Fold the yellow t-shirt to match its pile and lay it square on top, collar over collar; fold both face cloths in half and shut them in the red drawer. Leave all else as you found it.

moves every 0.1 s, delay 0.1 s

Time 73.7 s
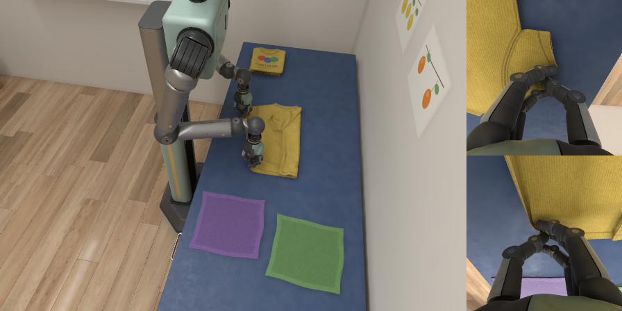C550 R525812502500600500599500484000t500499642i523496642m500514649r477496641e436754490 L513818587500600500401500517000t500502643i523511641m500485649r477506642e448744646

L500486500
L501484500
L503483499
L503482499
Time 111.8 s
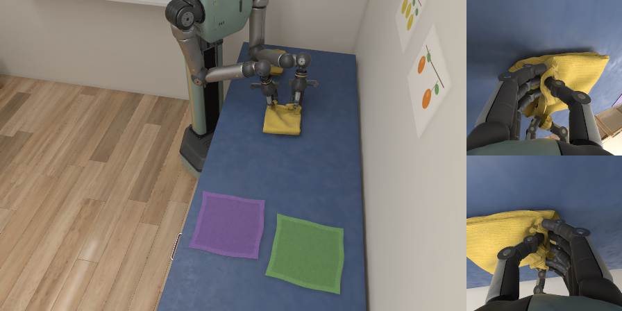C550 R553808599529596504515492598003t500492642i523505644m500512647r477507645e457788624 L583811595494593463484463408002t500509643i523495645m500488646r477495645e532787677

R500498502t500497501i500506501m500499499r500505501 L499498502502500499500t500502500i500495501m500501499r500494501
R500498501t500494502i500508502m500501500r500506502 L499498501503500499500t500505502i500494502m500499500r500494502
Rt500490503i500510502m500504500r500509502 L500498501t500509502i500490502m500496500r500491502
R500497501499500501500t500493502i500505501m500502500r500504501 L499498501502500500500t500506502i500495501m500498500r500496501
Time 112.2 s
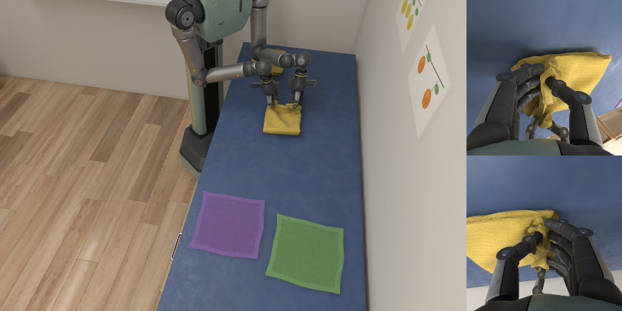C550 R553808599528596503515493599007t500488644i523511646m500513647r477511646e457788623 L583810596495594467484466407006t500512644i523490646m500487646r477489646e535787679

Rt500493501i500505500m500504500r500505500 L499498501502499500500t500507501i500494500m500496500r500495500
R500498500t500498500i500502500m500501500r500502500 L499498501502499499500t500502500i500499500m500499500r500499500
R500499501499501500500t500496500i500504500m500504500r500504500 L499498500502500500500t500504500i500496500m500496500r500496500
R500498501t500499500i500502500m500502500r500502500 L499498500502500500500t500501500i500499500m500499500r500498500
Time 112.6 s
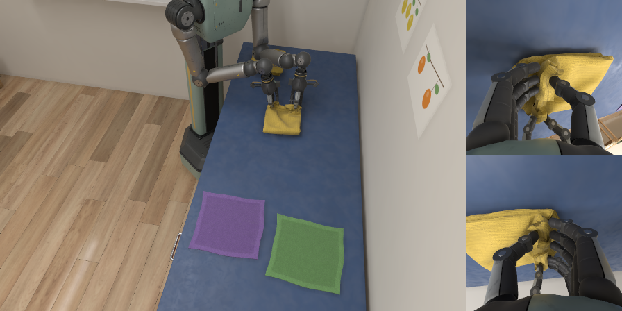C550 R553807599527596502515494599017t500482645i523516646m500516647r477516647e458788621 L583810596495595469485469406016t500518645i523484647m500484646r477485647e538787680

R499498500499500501500t500496500i500505500m500505500r500505500 L499499500503500499500t500504500i500496500m500496500r500495500
R499498499t500499500i500502500m500501500r500501500 L499499500503500499500t500501500i500499500m500499500r500498500
R499499499499500501500t500496500i500504500m500504500r500504500 L498498499503500500500t500504500i500496500m500496500r500496500
R499499499t500498500i500501500m500501500r500501500 L498499499504500499500t500501500i500499500m500499500r500499500
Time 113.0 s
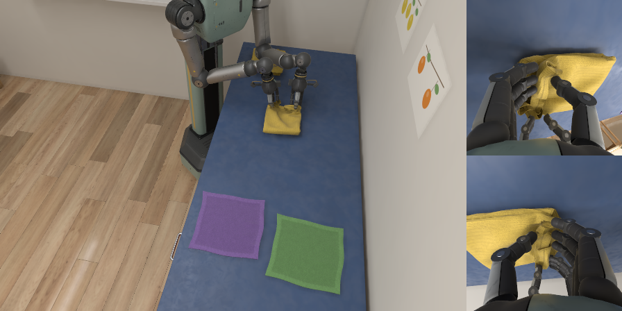C550 R553807599526597500516495599023t500479645i523520646m500520647r477520647e458788619 L583810596496596473485473405021t500520645i523481647m500481647r477481647e542787680

R499499498499500500500t500495500i500504500m500504500r500504500 L498499498503500499500t500504500i500496500m500496500r500496500
R499498498498500500500t500499500i500501500m500501500r500501500 L497498497503501499500t500501500i500499500m500499500r500499500
R499498497t500496500i500504500m500504500r500504500 L496498497503501500500t500504500i500496500m500496500r500496500
R499499497499500501500t500499500i500501500m500501500r500501500 L497499497503500500500t500501500i500499500m500499500r500499500
